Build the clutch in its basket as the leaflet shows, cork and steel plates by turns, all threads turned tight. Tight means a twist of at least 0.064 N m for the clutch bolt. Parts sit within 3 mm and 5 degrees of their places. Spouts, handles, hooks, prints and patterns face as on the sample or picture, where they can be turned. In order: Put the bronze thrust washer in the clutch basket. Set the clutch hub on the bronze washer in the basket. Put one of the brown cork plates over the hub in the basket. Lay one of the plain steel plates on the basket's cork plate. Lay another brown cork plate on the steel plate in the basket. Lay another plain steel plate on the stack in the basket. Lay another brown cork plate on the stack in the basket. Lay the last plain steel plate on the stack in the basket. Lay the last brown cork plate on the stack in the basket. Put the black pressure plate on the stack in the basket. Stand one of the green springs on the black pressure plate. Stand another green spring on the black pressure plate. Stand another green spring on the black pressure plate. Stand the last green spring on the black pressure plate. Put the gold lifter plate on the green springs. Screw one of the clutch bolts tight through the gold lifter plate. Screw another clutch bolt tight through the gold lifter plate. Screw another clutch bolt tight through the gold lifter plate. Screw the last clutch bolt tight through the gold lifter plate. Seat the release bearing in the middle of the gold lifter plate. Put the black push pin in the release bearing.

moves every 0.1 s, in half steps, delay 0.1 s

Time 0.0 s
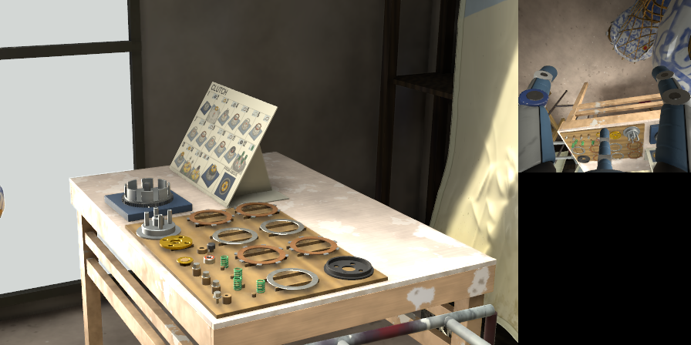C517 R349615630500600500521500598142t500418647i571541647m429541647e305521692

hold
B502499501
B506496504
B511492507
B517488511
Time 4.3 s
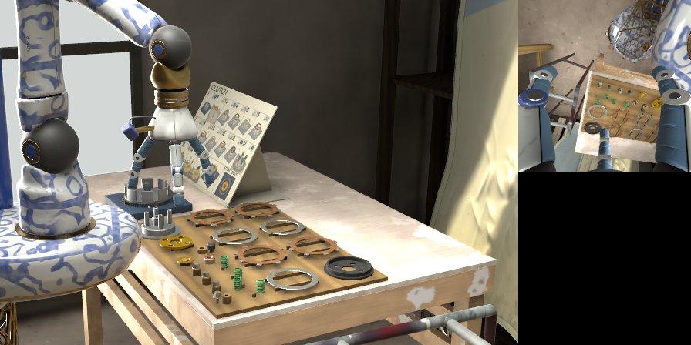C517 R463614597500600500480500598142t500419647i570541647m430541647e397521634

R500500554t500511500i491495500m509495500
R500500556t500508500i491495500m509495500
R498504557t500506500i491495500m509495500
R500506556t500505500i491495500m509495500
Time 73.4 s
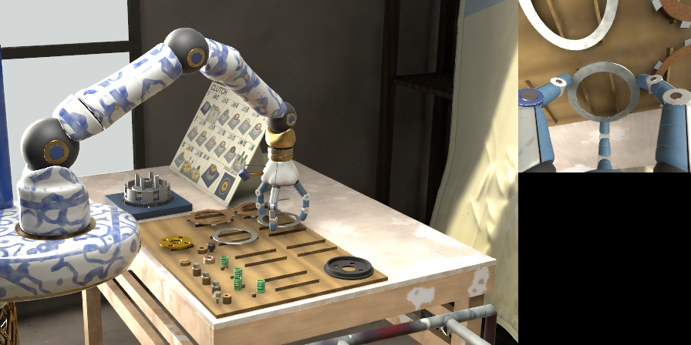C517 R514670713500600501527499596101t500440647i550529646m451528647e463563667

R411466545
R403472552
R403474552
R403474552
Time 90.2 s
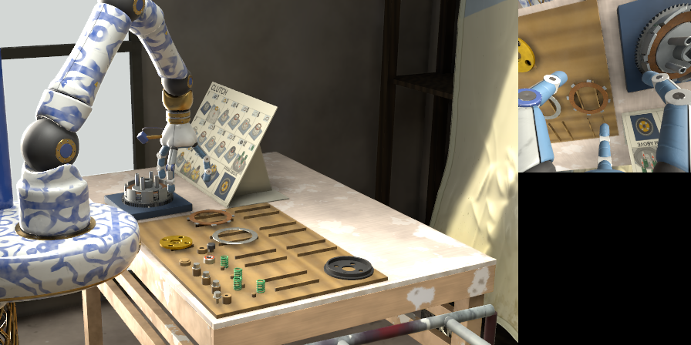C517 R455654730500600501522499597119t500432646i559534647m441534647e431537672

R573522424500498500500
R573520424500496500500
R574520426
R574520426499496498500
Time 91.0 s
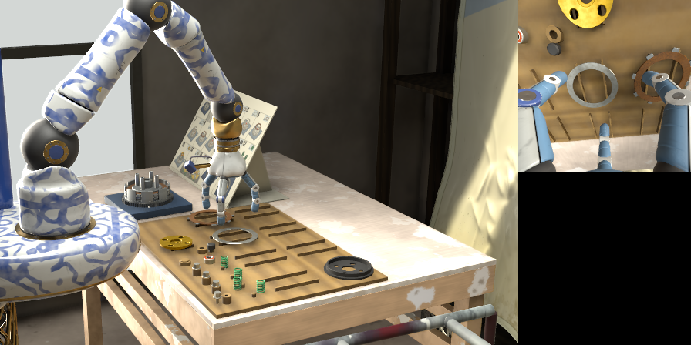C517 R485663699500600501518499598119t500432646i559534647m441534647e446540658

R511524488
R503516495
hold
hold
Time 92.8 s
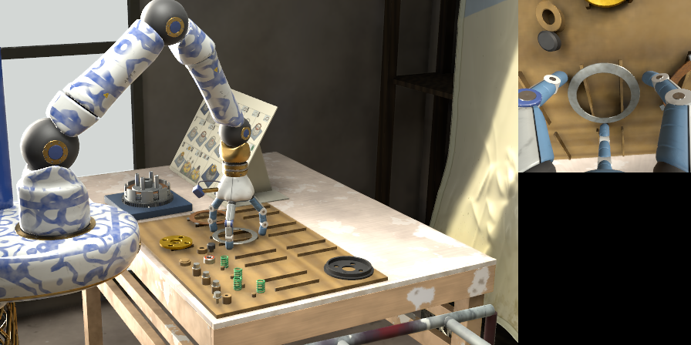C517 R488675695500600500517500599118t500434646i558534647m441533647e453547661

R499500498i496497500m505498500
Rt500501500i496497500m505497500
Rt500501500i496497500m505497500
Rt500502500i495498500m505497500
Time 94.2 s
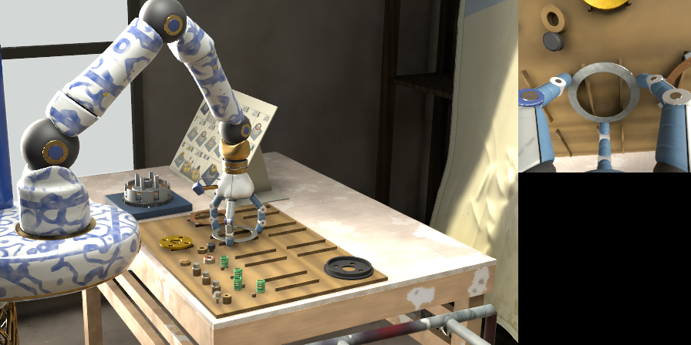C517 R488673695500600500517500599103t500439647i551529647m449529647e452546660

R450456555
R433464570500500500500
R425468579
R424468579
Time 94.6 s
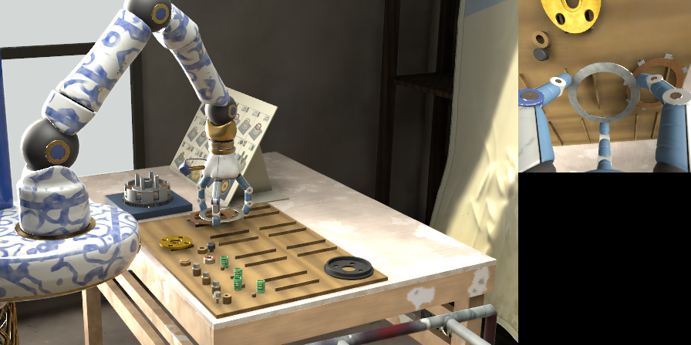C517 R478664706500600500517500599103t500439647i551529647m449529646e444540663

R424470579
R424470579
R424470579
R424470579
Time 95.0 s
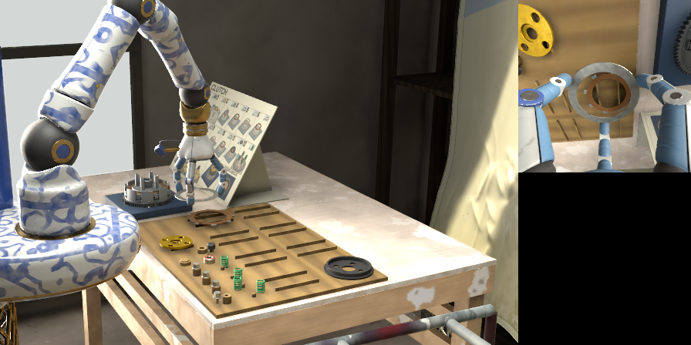C517 R462657723500600500517500599103t500439647i551529647m449529646e435538670

R424474579
R424480581
R422488582
R424494579e464522548
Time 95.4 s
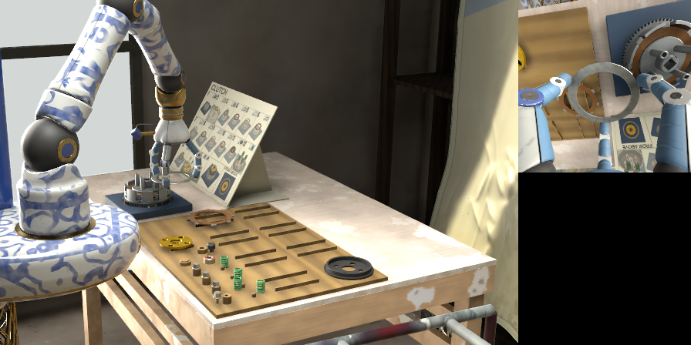C517 R446652740500600500517500599103t500439647i551529647m449529646e428540677

R433504570e468524547
R444514556e479526542
R461526539
R478534525
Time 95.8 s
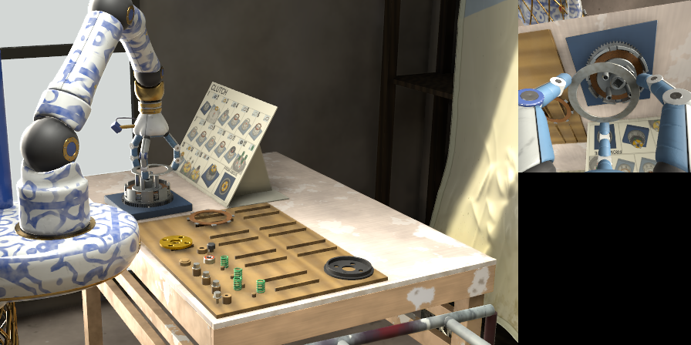C517 R431653755500600500517500599103t500439647i551529647m449529646e422545688

R489536514
R497532503
R500518500
Ri496497500m504497500
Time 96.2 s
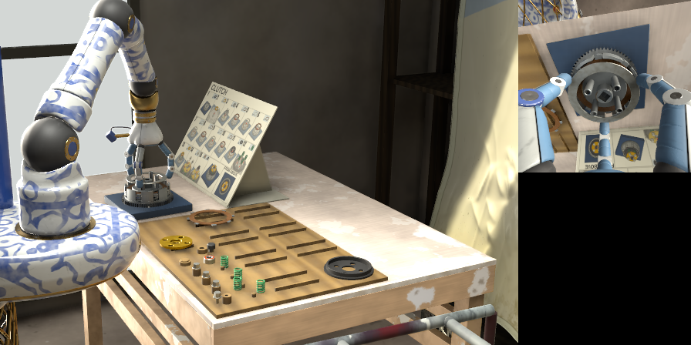C517 R428660759500600500517500599103t500439647i551529647m449529646e421550692

hold
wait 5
R500502500
R501504502
R501504502
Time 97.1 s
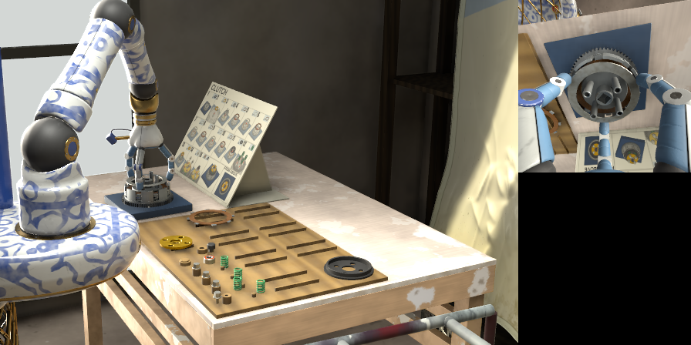C517 R428661759500600500517500599103t500439647i551528647m449529646e421550693

R502504499
hold
Rt500501500i498499500m502498500
R500500500498500501500t500501500i500500501m500500501
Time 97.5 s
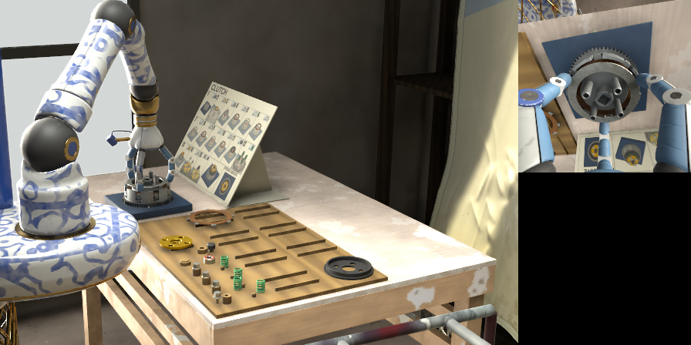C517 R428662759500600500517500599103t500439647i551528647m449529646e422551693

Rt500499500i501500500m499501500
Rt500498500i501501500m499501500
Rt500497500i502501500m498501500
Rt500497500i503502500m497501500
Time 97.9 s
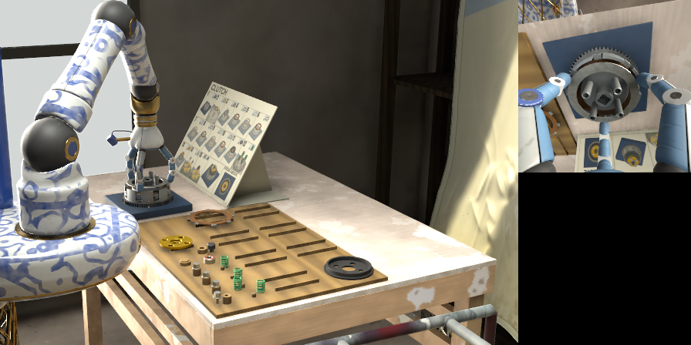C517 R428662759500600499517501599106t500437647i552529647m447530647e422551693

Rm497502500
hold
Ri501501500
Rt500501500i501501500
hold
Ri500501500
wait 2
R499486498
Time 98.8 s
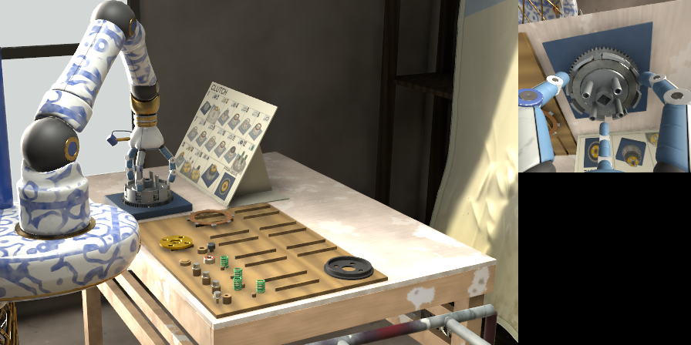C517 R428662759500600499517501599112t500435647i555532647m445531647e422551693

R499472498
R508454493
R521446485t500497500i503502500m497502500
R546460465500498500500t500494500i506504500m494504500
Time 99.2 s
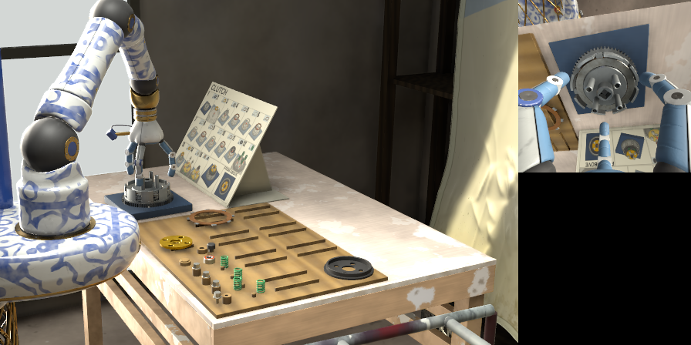C517 R429656758500600500517500599112t500435647i555532647m445532647e421548691

R568480448500494500500
R584498439500494500500
R587508436500494500500
R587518434500494500500
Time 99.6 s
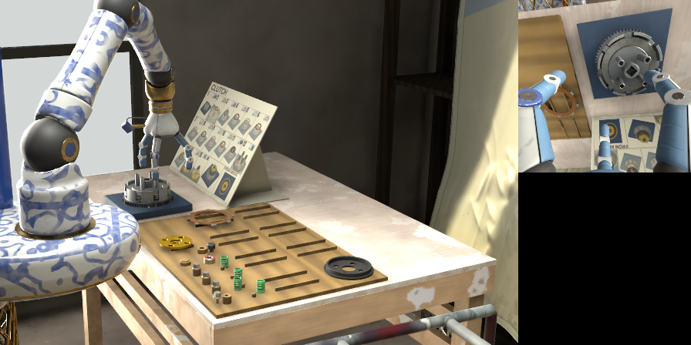C517 R442651749500600500514500599124t500430647i561535647m439535647e426543683

R585526437500494500500
R584536439500494500500
R579544443499494498500
R565544451499494498500
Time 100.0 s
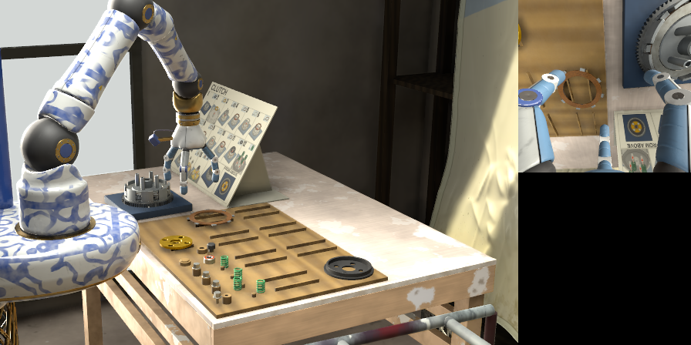C517 R460657735499600501509500600125t500429647i561535647m439535647e435543676

R548542465
R527536479500498500500
R510530491
R501516498
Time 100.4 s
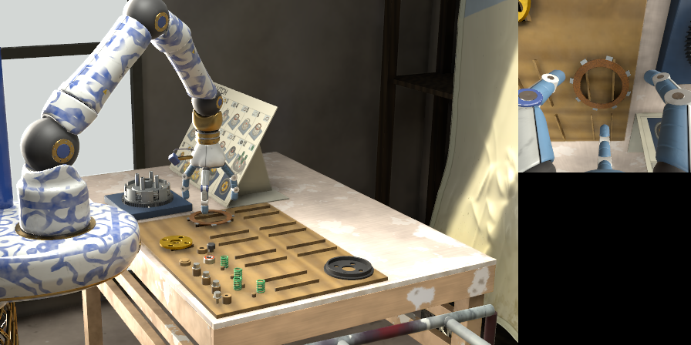C517 R471666727500600500506500600125t500429647i561535647m439535647e443547675

hold
hold
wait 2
R500506500
R500516500
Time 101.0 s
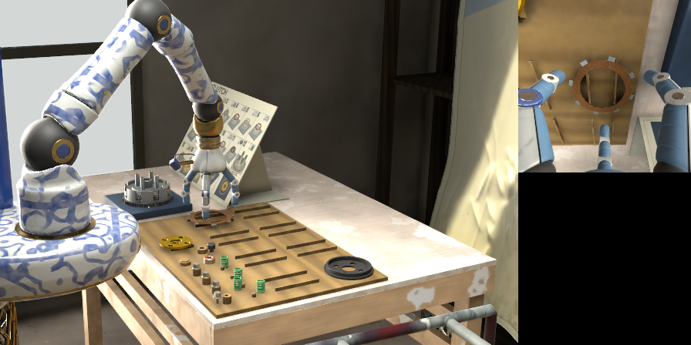C517 R471668727500600500506500600125t500429647i561535647m439535647e443548676

R500526500
R502530499
R500526500
R500518500
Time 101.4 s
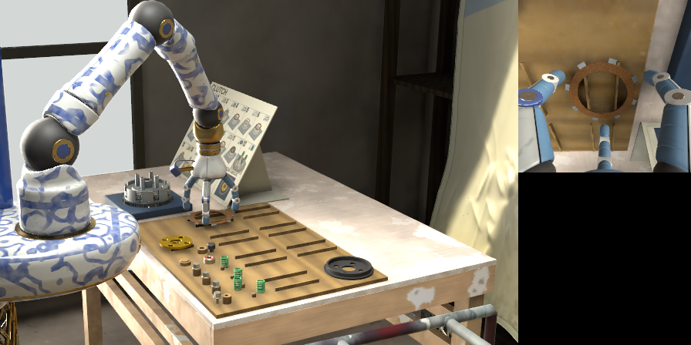C517 R471673727500600500506500600125t500429647i561535647m439535647e445550678

R500510500
hold
hold
Rt500504500i499499500m502499500
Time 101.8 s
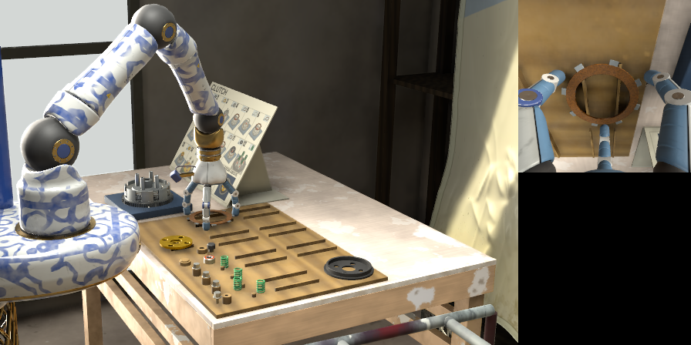C517 R471675727500600500506500600125t500429647i561535647m439535647e446552679

Rt500506500i497498500m504498500
hold
Ri497498500m504498500
Ri497498500m504498500
Rt500501500i497498500m504498500
Rt500502500i497498500m504498500
Rt500503500i497498500m504497500
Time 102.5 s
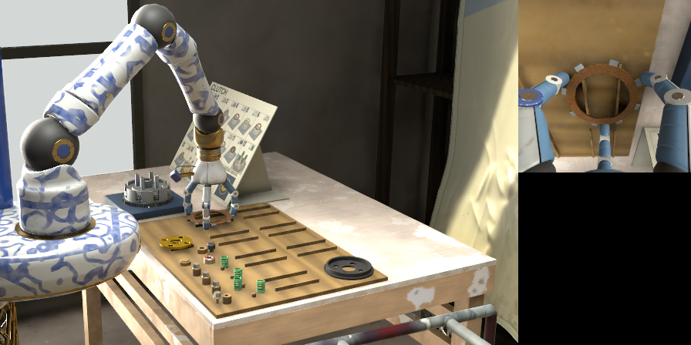C517 R471675727500600500506500600112t500436647i556532647m445532647e445552679

Rt500503500i497498500m504497500
Rt500503500i496498500m500499500
Rt500501500m504498500
Rt500503501i494497501m507497501
Ri495497501
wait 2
R500488500m505497500
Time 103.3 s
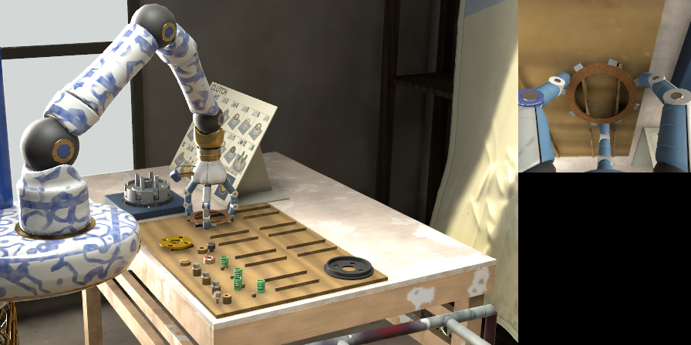C517 R471675727500600500506500600107t500437647i554531647m448530647e445552679

R498474501t500503500
R488456508502496499500
R474444516500494500500
R455442530500490500500
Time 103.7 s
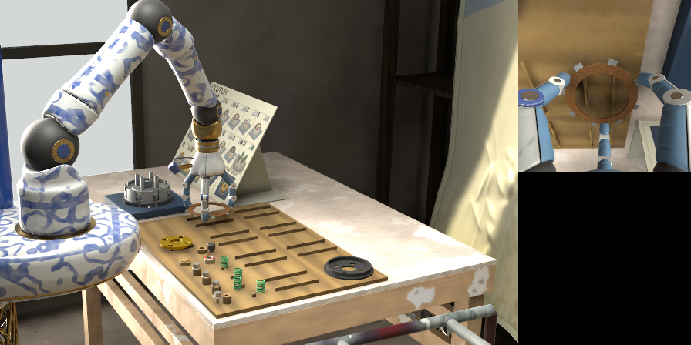C517 R469669728500600501504499600107t500437647i554531647m448530647e444549677

R438444546500486500500
R428446553500484500500
R422448555500484500500
R419458556500484500500
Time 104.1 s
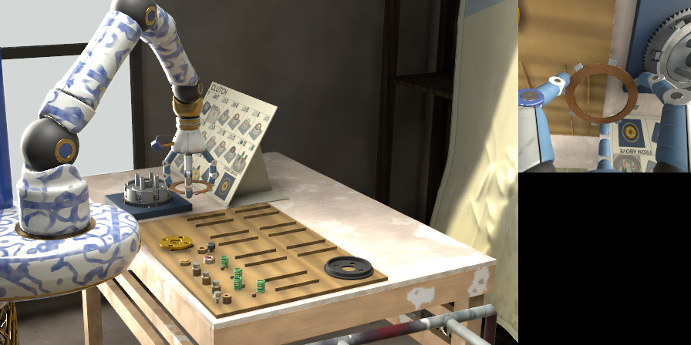C517 R456657738500600501494499600107t500437647i554531647m448530647e436543677

R417470558500484500500
R416482561500484500500
R418492560500484500500
R429504550501486502500
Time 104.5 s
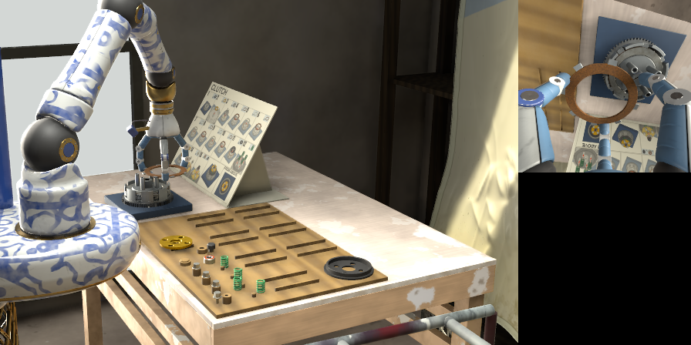C517 R439651751501600501482499598107t500437647i554531647m448530647e428543682

R445516539501488502500
R464528525500492500500
R477536515
R488536508
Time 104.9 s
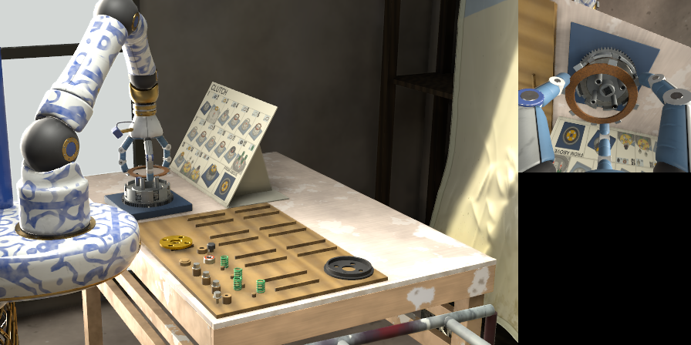C517 R428655758500600500475500597107t500437647i554531647m448530647e424547689

R497528503
R500516500
hold
hold
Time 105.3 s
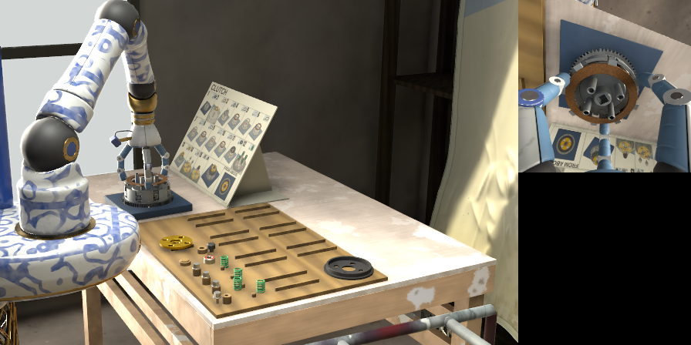C517 R427660759500600500475500597107t500437647i554531647m448530647e424550692

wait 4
R500500500
R499502502498500501500
R499502504
R501502502
R500502500
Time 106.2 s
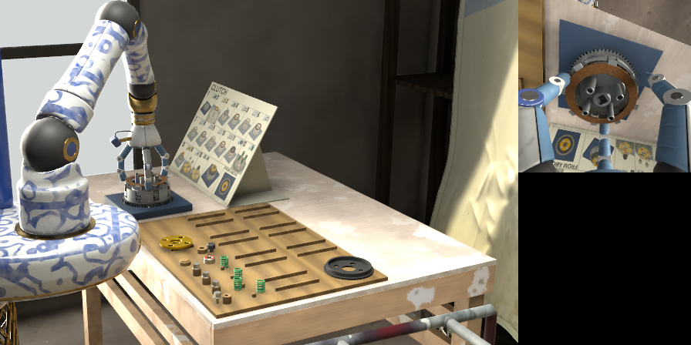C517 R427661759500600500475500597107t500437647i554531647m448530647e424551693

R500504500
R500504500i496496500
hold
Rt500502500i498498500m503498500
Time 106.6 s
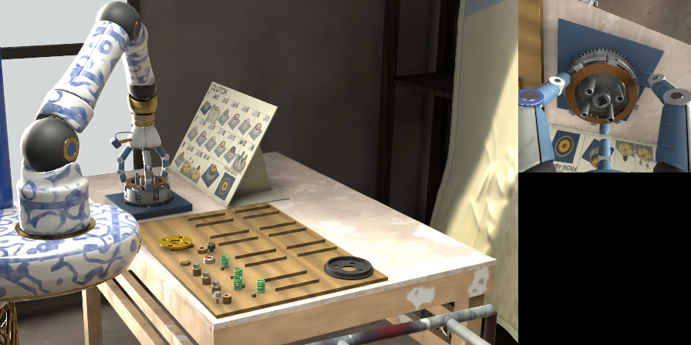C517 R427662759500600500475500597107t500437647i554530647m448530647e424552693

Rt500501500i500501500m499500500
Rt500499500m499501500
Rt500498500i501502500m498501500
Rt500497500i502502500m498501500
Rt500497500i503502500m498501500
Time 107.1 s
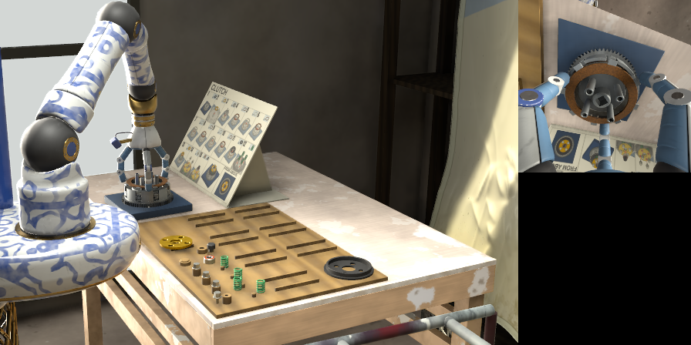C517 R427662759500600500475500597110t500436647i555531647m447531647e424552693

R500500500m496503500
Ri501501500
hold
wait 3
R500486500
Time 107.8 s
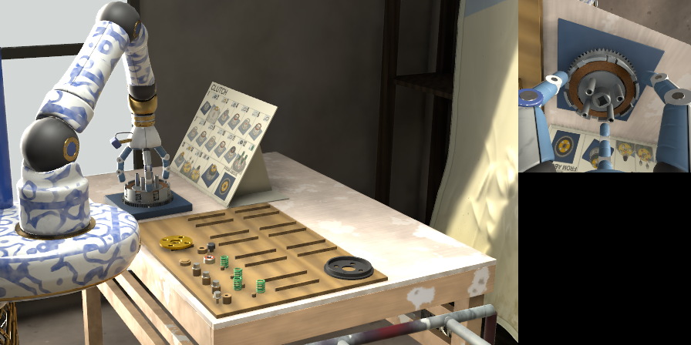C517 R427662759500600500475500597117t500433647i558533647m443533647e424552693

R501472498
R511458488
R526452476t500504500i498499500m502499500
R551466455t500505500i496498501m504497501
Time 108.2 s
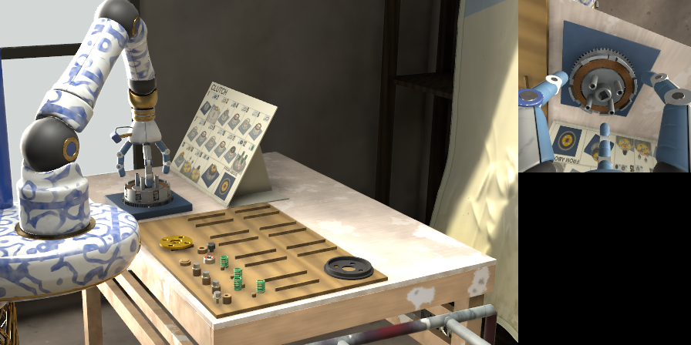C517 R428657758500600500475500597117t500433647i558533647m443533647e424549690

R572486439t500516500i482490501m518489501
R581500430t500500499i499500500m501499500
R585502427t500510500i486492500m514492500
R584504425t500493500i507504499m493504499
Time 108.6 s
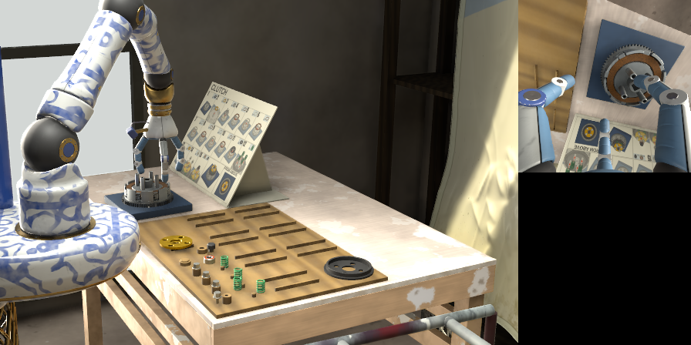C517 R441652747500600500475500597094t500444647i547527648m453527648e429543681

R584506425t500495500m494504499
R583508427
R583508427500500500500
R583508427
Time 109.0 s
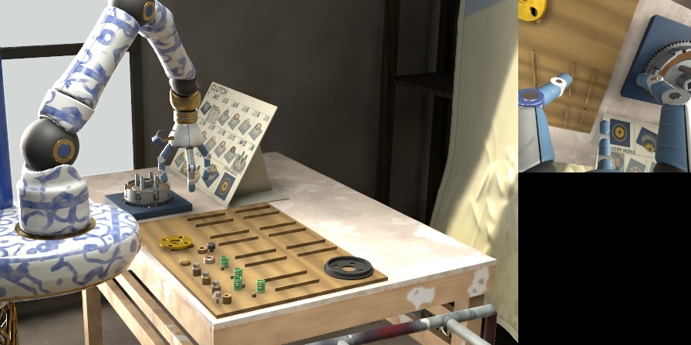C517 R459654731500600500475500597107t500438647i553531647m447531647e436540671

R583508427
R583508427
R585510427
R585510427
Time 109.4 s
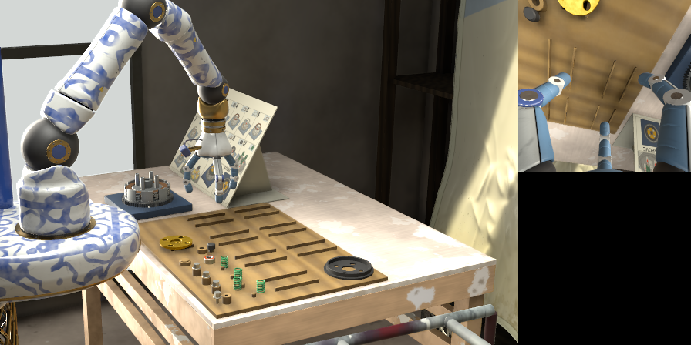C517 R477655715500600500475499597109t500437647i554531647m446531647e443540663

R583508427
R583508427
R583508427
R583508427
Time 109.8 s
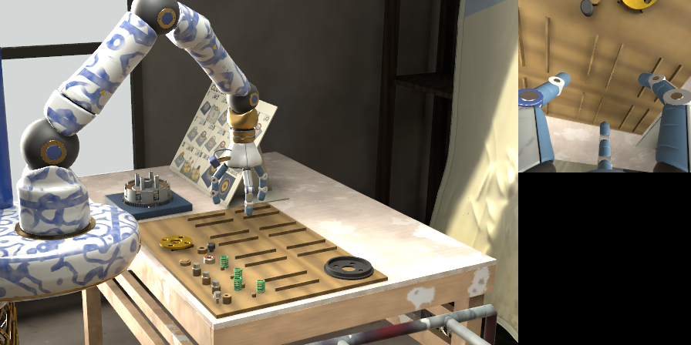C517 R495657700499600501475499597109t500437647i554531647m446532647e451542655

R583508427
R583508427
R583510427
R583510427
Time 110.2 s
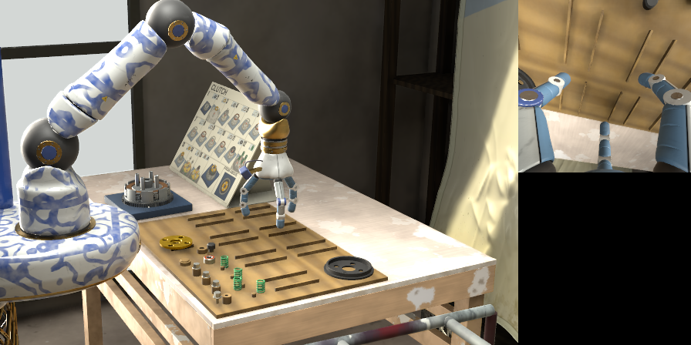C517 R512659684499600500475499597109t500437647i554531647m446532647e458547647

R583508427
R583508429
R583508429
R583508427
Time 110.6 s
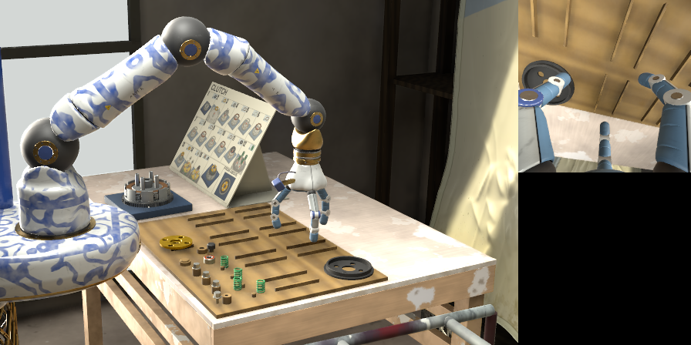C517 R530661668499600500475499597109t500437647i554531647m446532647e467556640

R579510430
R568512442501502498500
R553516455
R532522474499500498500
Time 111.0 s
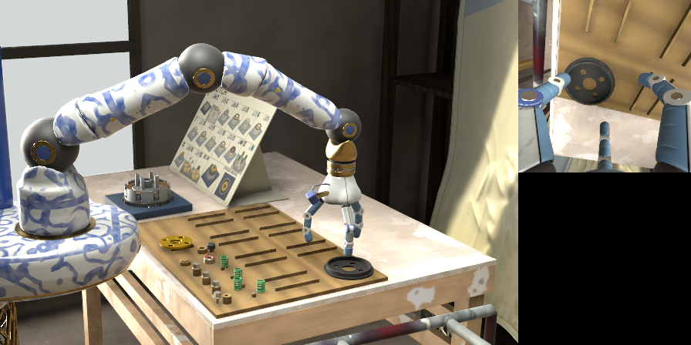C517 R546664654499600501476499597109t500437647i554531647m446532647e474568634

R513526488
R503516497
hold
hold
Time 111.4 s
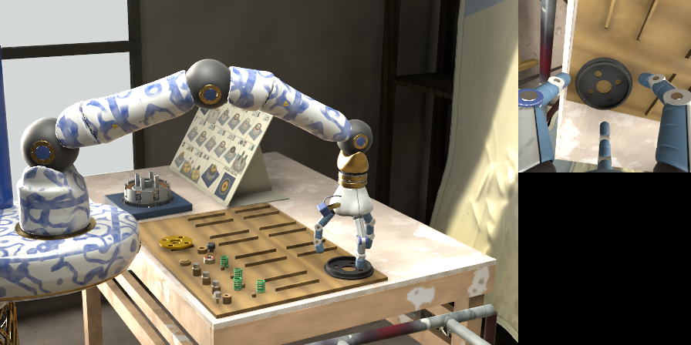C517 R551668650500600501476499597109t500437647i554531647m446532647e477574633

hold
hold
R499506498
R499514498
R499522498
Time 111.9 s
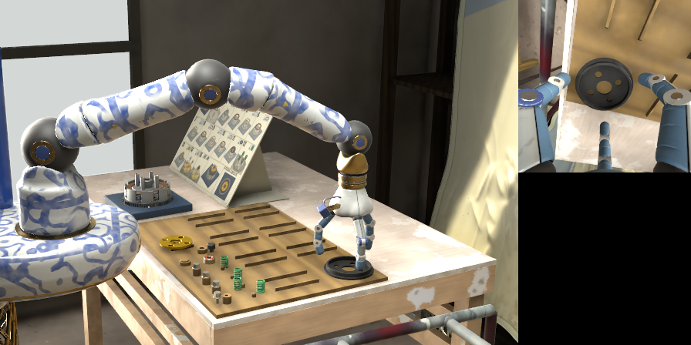C517 R551669650500600501476499597109t500437647i554531647m446532647e477574633

R500526500
R500524500
R500518500
R500510500
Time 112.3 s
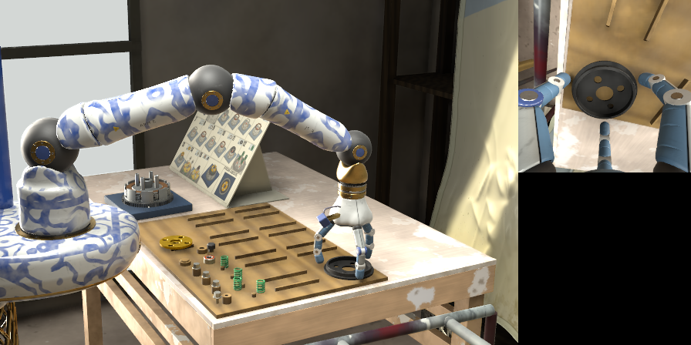C517 R551674650500600501476499597109t500437647i554531647m446532647e478577633

R500502500
hold
Rt500504500i499499500m502499500
Rt500506500i497498500m504498500
hold
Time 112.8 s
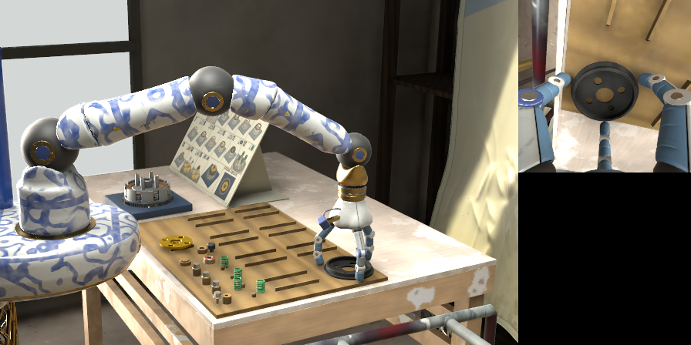C517 R551675650500600501476499597109t500438647i554531647m446531647e478577633

Ri497498500m504497500
Ri497498500m504497500
Rt500501500i497498500m504497500
Rt500502500i496498500m504498500
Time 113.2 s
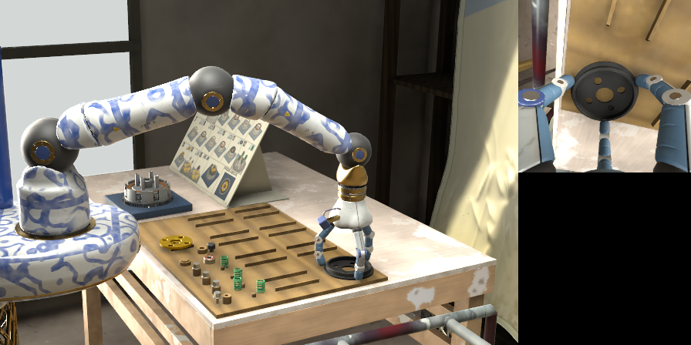C517 R551675650500600501476499597098t500443647i550529647m451528647e478577633

Rt500503500m504498500
Rt500503500i496498500m501500500
Rt500500499i498499500m502499500
Rt500504500i493496500m507496500
Rt500507500i489494499m512493499
Rt500508500i489494499
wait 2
R500486500
